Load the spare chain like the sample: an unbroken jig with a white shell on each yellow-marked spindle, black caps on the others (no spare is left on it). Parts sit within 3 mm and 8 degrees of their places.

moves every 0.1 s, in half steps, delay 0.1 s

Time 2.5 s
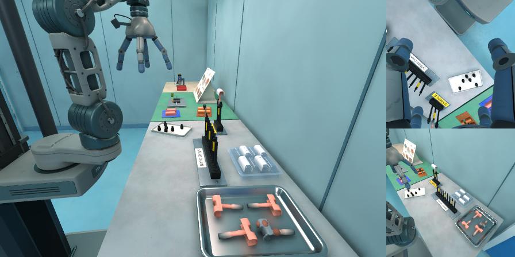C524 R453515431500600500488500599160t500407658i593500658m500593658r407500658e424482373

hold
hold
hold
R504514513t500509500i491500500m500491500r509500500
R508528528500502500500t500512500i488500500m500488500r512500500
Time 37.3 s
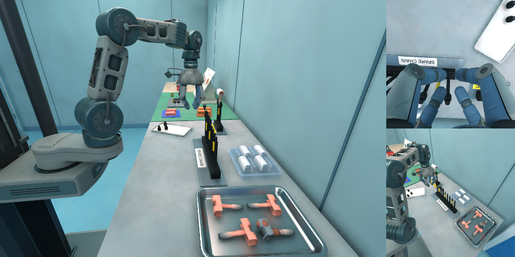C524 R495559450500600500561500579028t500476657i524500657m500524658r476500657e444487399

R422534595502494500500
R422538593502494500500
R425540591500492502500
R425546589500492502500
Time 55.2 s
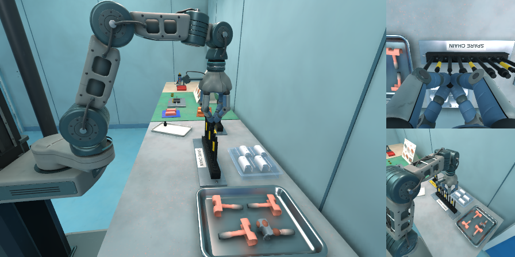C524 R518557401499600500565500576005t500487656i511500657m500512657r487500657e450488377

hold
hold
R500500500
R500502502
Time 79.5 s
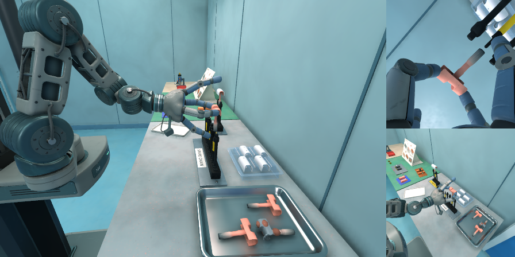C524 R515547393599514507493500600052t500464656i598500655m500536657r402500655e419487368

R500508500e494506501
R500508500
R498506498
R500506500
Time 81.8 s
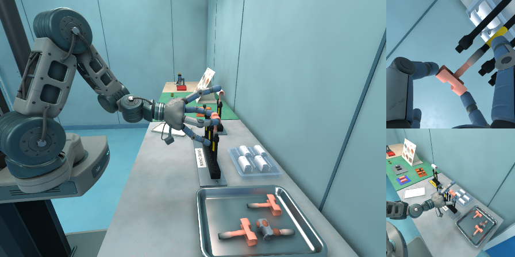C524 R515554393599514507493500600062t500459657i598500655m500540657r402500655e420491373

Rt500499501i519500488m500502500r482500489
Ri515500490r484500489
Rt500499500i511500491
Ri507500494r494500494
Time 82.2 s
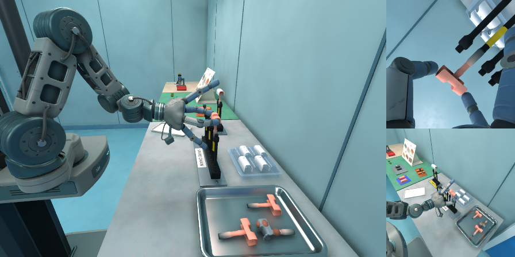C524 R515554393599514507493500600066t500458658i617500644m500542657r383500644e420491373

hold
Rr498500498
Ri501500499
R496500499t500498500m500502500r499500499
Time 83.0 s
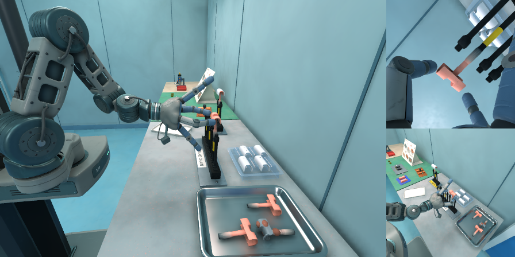C524 R511553393599514507493500600070t500455657i624500639m500544657r376500638e417491373

R465490476499500504500e473480469
R491500458498500514500e478470438
R511516429497502534500e464460383
R522528412495502554500e441464361
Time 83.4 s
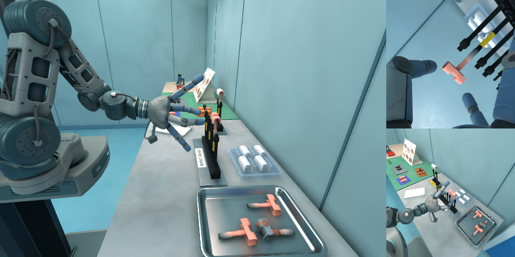C524 R503552388598518507493500600070t500455657i624500638m500545657r376500638e410487365

R531534410495498566500e434482394
R536532415495494572500
R540534413494494576500
R545540410494494578500
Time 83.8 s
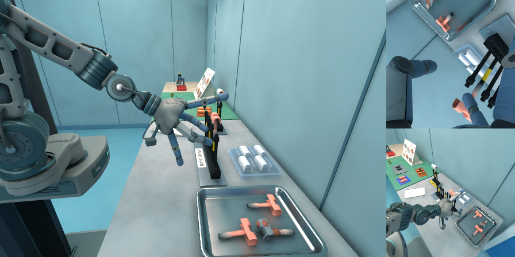C524 R509560369581558504494501600070t500455657i624500638m500545657r376500638e401482345

R545548406494496578500
R546550404494498578500
R548552404494498578500
R548554404494500574500
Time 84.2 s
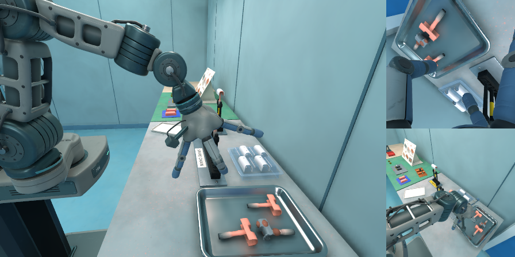C524 R518570350538592503489502599070t500455657i624500638m500545657r376500638e425486346

R545554410497502556500
R542552418498502536500
R529540436497500518500
R518526460
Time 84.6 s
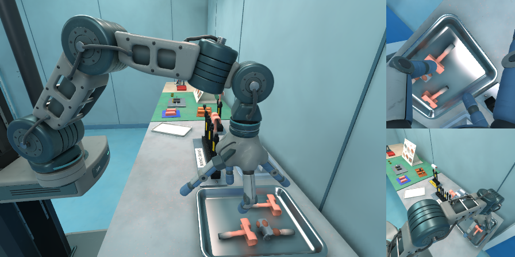C524 R526581331497600501488499599070t500455657i624500638m500545657r376500638e458502343

R509512483
hold
R502500500
hold
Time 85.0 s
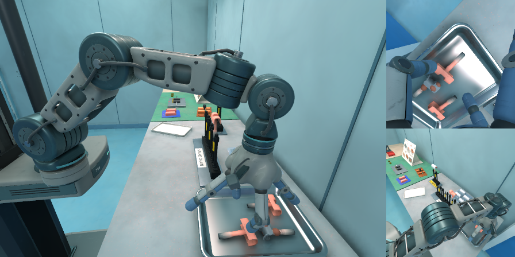C524 R528584326495600500488499599070t500455657i624500638m500545657r376500638e463506341

hold
B504500500
B512500500
B520500500
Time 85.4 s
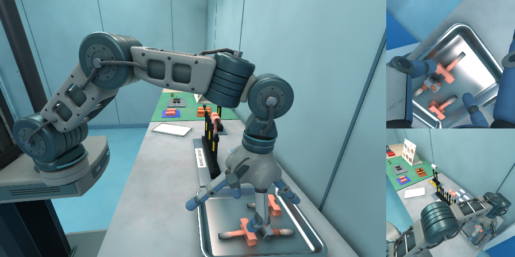C524 R529584326495600500488500599070t500455657i624500638m500545657r376500638e463506341

B519500500
hold
hold
hold
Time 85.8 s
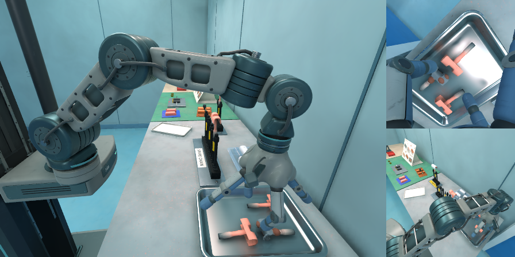C524 R536585327495600499488500599070t500455657i624500638m500545657r376500638e470506342

hold
hold
hold
hold
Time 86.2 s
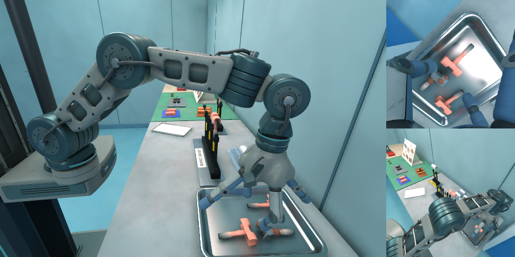C524 R536584327495600500488500599070t500455657i624500638m500545657r376500638e469506342

hold
R498520500
R498544500
R498564500
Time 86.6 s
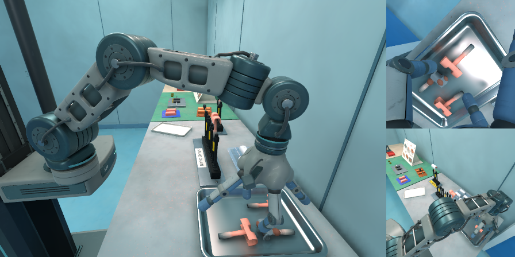C524 R535587327495600499488500599070t500455657i624500638m500545657r376500638e470506342

R496568499
R496558499
R496544499
R500524502
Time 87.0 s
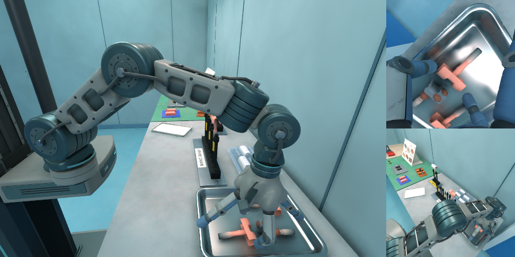C524 R535600327495600500488500599070t500455657i624500638m500545657r376500638e472510341

hold
hold
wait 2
Rt500505500m500495500
hold
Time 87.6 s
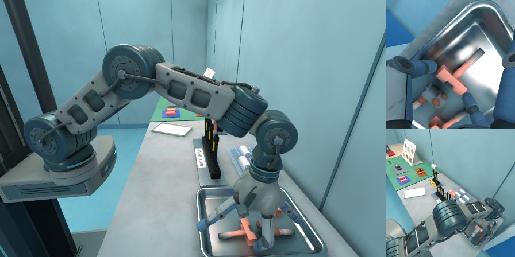C524 R535602327495600500488500599070t500455657i624500638m500545657r376500638e472511341

Rt500505500m500495500
Rt500505500m500495500
Rt500505500m500495500
Rt500505500m500495500
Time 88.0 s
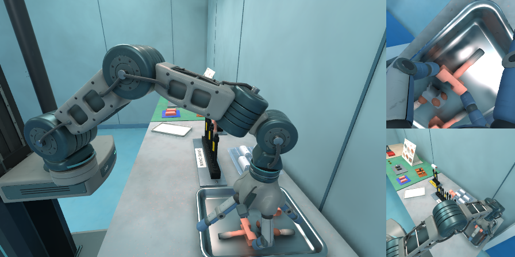C524 R535602327495600500488500599058t500461657i624500638m500539657r376500638e472511341

Rt500501499m500498499
Rt500504498i498500502m500493497r502500502
Rt500505498i494500505m500491497r506500505
Ri493500506m500492498r507500506
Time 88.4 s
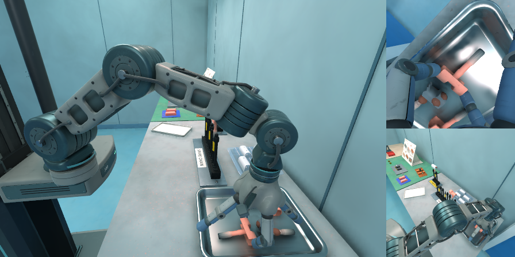C524 R535602327495600500488500599055t500463657i624500639m500537657r376500639e472511341

Ri493500506r507500506
Ri493500505r507500505
Ri493500505r507500505
R498496500t500506498m500490497
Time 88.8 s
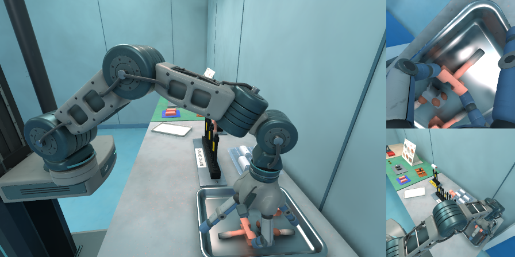C524 R535602327495600500488500599054t500464657i615500646m500537657r385500646e472511341

R500482500t500511497i494500504m500483495r506500504
R500462500t500514495i494500504m500479492r506500504
R499430508i494500504m500479492r506500504
R495406519i495500503m500478492r505500503
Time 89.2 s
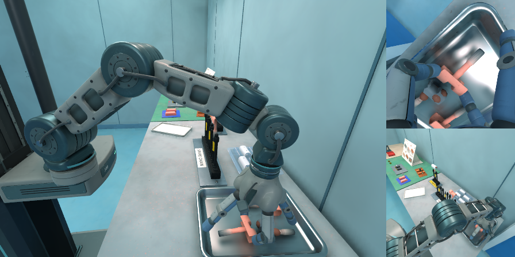C524 R535598327495600500488500599052t500465657i608500650m500536657r392500650e471509341

R490392537500502498500t500513496
R488390553501502494500
R485394567501500492500i498500501r502500501
R482398576500500488500e445458526
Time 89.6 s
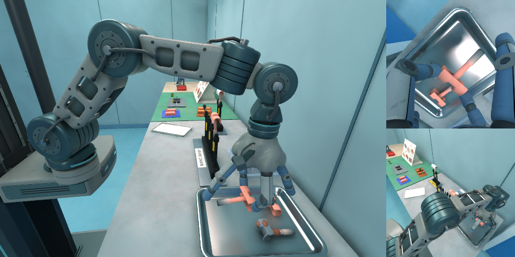C524 R533577334497600500489500599052t500465657i604500653m500536657r396500653e464500346

R479404582501502484500i498500501r503500501e435458524
R477408583503502478500
R478414590504502472500i498500501r503500501
R477418594503502466500i498500501r504500502
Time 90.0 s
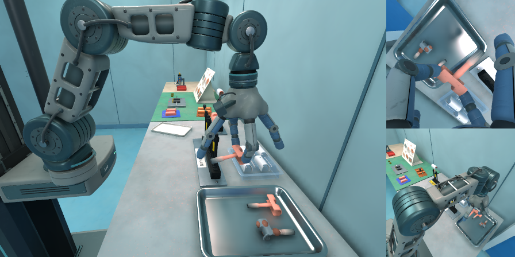C524 R529556350510600500490501599052t500465657i602500654m500536657r399500654e450490351

R473420595505500456500
R472424599504500448500
R471432603505502442500
R471440607506500436500
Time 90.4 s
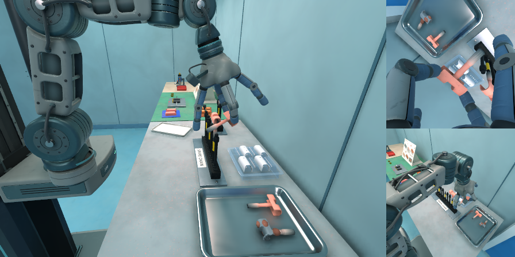C524 R524540371540592503491501600052t500465657i600500655m500536657r403500656e428483354

R470452609505500430500
R469464604505502428500
R473484605506502426500
R476502601505502428500e568494541
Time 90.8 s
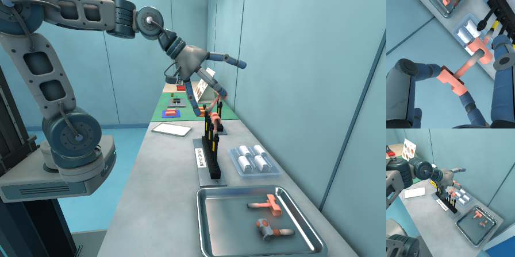C524 R519528393578562505493501600052t500465657i600500655m500536657r403500656e415483346

R479526592504500436500e561488609
R479550580502500450500e537500658
R487574557501498470500e514520654
R493588533500498486500e498540625
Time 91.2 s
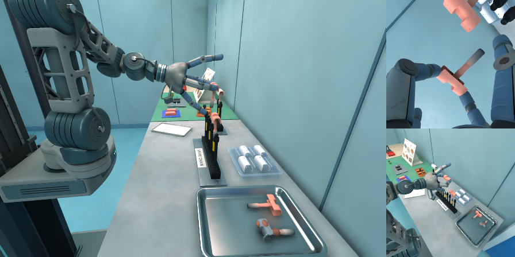C524 R514531412598521507493500600052t500465657i600500655m500536657r403500656e426482363

R496574510501500494500e497538581
R500550502e501528545
R502524500
hold
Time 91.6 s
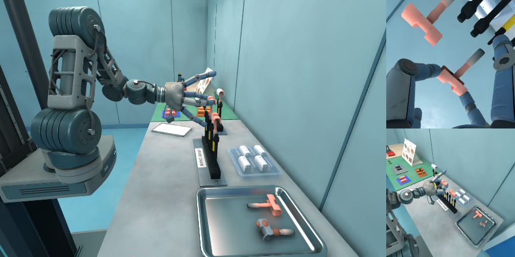C524 R513546417599513508492500600052t500465657i600500655m500536657r403500656e426489383

hold
R500502500
hold
R500500500
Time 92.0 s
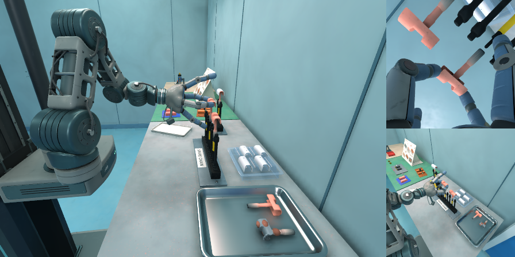C524 R513547416599514507493500600052t500465657i600500655m500536657r403500656e426489383

R500500500
R500504500
R500506500
R500506500
R500506500
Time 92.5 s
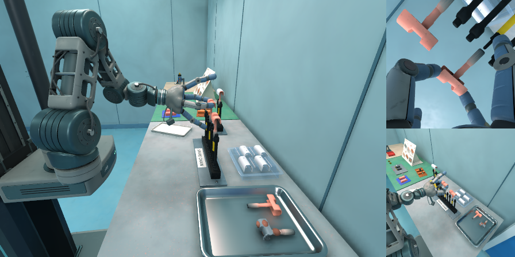C524 R513547416599514507493500600052t500465657i600500655m500536657r403500656e426490384

R500508500
R500508500
R500510500
R500510500
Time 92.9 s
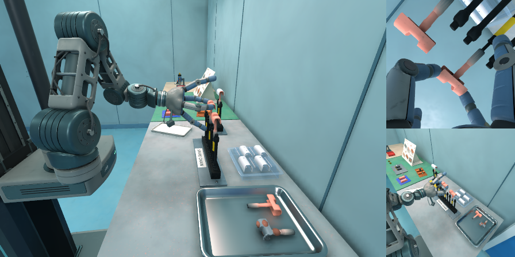C524 R513549416599514507493500600052t500465657i600500655m500536657r403500656e426490385

R500512500
R500512500
R500510500
R500510500
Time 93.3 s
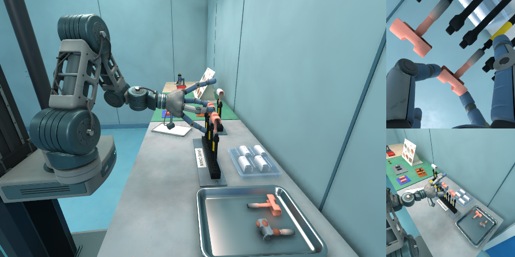C524 R513551416599514507493500600052t500465657i600500655m500536657r403500656e426492387

R500512500
R500510500
hold
hold
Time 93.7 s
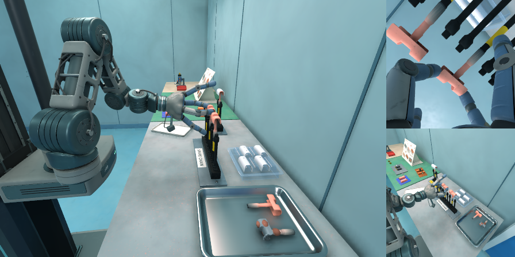C524 R514554416599514507493500600052t500465657i600500655m500536657r403500656e427493389

Rt500510497i499500500m500482493
Rt500504499m500493498
Rt500499500i501500500m500501500
Rt500497500i501500500m500503500
Rt500495500m500505500
Rt500494500i511500494m500505500r488500493
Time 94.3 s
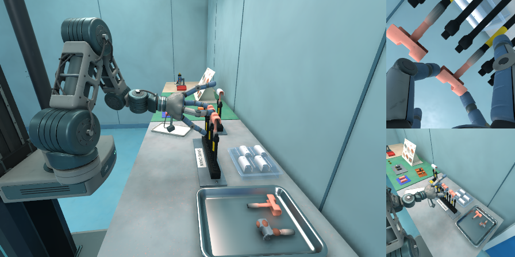C524 R513554416599514507493500600057t500462657i600500655m500539657r403500656e427493389

Rt500496500i517500489r483500490
Ri516500489r482500489
Ri511500491r484500489
Ri509500493r489500491
